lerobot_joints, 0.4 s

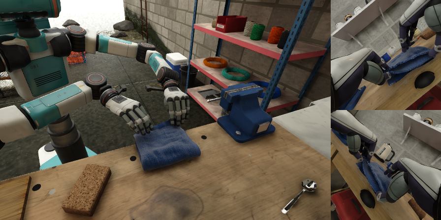R joints 85 25 -87 112 5 -92 88, 628 1 189, 59 -5 -81, 81 -7 59, 57, tips 15 11 122, 21 83 123, 4 83 123, -13 83 120, -28 84 106. L joints 78 47 -74 90 104 -13 -28, 696 86 190, 46 -49 -74, -51 54 -67, 0, tips 17 -38 123, 22 -54 121, 3 -49 124, -13 -48 119, -28 -49 106. Torso joints 275. Camera 915 -317 566, -44 69 -58, 84 55 2
{"right_j1.pos": 85.1, "right_j2.pos": 24.8, "right_j3.pos": -86.6, "right_j4.pos": 111.9, "right_j5.pos": 4.8, "right_j6.pos": -91.8, "right_j7.pos": 88.0, "right_grip.pos": 61, "right_thumb_x.pos": 15.3, "right_thumb_y.pos": 11.4, "right_thumb_z.pos": 122.0, "right_index_x.pos": 21.0, "right_index_y.pos": 83.2, "right_index_z.pos": 123.3, "right_middle_x.pos": 4.1, "right_middle_y.pos": 83.3, "right_middle_z.pos": 122.9, "right_ring_x.pos": -12.7, "right_ring_y.pos": 82.9, "right_ring_z.pos": 119.5, "right_little_x.pos": -27.9, "right_little_y.pos": 84.1, "right_little_z.pos": 105.8, "left_j1.pos": 77.6, "left_j2.pos": 47.5, "left_j3.pos": -73.7, "left_j4.pos": 89.9, "left_j5.pos": 103.7, "left_j6.pos": -13.2, "left_j7.pos": -28.2, "left_grip.pos": 0, "left_thumb_x.pos": 17.0, "left_thumb_y.pos": -38.4, "left_thumb_z.pos": 122.8, "left_index_x.pos": 22.3, "left_index_y.pos": -54.2, "left_index_z.pos": 121.0, "left_middle_x.pos": 3.2, "left_middle_y.pos": -49.4, "left_middle_z.pos": 124.0, "left_ring_x.pos": -12.8, "left_ring_y.pos": -47.9, "left_ring_z.pos": 119.5, "left_little_x.pos": -28.0, "left_little_y.pos": -49.4, "left_little_z.pos": 105.7, "t1.pos": 274.6}

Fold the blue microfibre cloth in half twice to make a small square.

{"right_j1.pos": 84.2, "right_j2.pos": 25.5, "right_j3.pos": -88.8, "right_j4.pos": 113.9, "right_j5.pos": -1.6, "right_j6.pos": -92.0, "right_j7.pos": 89.5, "right_grip.pos": 61, "right_thumb_x.pos": 15.0, "right_thumb_y.pos": 11.8, "right_thumb_z.pos": 122.1, "right_index_x.pos": 21.0, "right_index_y.pos": 83.2, "right_index_z.pos": 123.3, "right_middle_x.pos": 4.1, "right_middle_y.pos": 83.7, "right_middle_z.pos": 122.9, "right_ring_x.pos": -12.7, "right_ring_y.pos": 83.3, "right_ring_z.pos": 119.5, "right_little_x.pos": -27.9, "right_little_y.pos": 84.3, "right_little_z.pos": 106.0, "left_j1.pos": 77.7, "left_j2.pos": 47.4, "left_j3.pos": -73.8, "left_j4.pos": 90.0, "left_j5.pos": 103.5, "left_j6.pos": -13.2, "left_j7.pos": -27.9, "left_grip.pos": 0, "left_thumb_x.pos": 21.8, "left_thumb_y.pos": -79.6, "left_thumb_z.pos": 96.7, "left_index_x.pos": 19.2, "left_index_y.pos": -33.2, "left_index_z.pos": 111.0, "left_middle_x.pos": 5.1, "left_middle_y.pos": -35.3, "left_middle_z.pos": 115.5, "left_ring_x.pos": -12.8, "left_ring_y.pos": -48.4, "left_ring_z.pos": 119.5, "left_little_x.pos": -28.0, "left_little_y.pos": -49.5, "left_little_z.pos": 105.7, "t1.pos": 274.6}
